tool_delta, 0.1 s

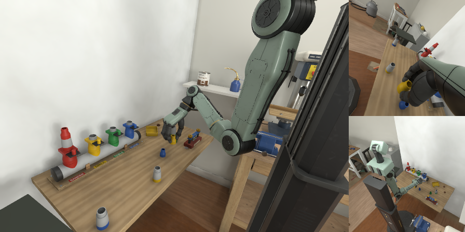R 37 443 758, 1 100 1, -86 1 -52, 25, tips 19 33 148, 31 78 151, 7 76 149, -13 52 67. Base. Camera 610, 4 38 92, 99 -10 0

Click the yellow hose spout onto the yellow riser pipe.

R527546510499500486485t503526492i498485495m500490496r500500500 B500500500
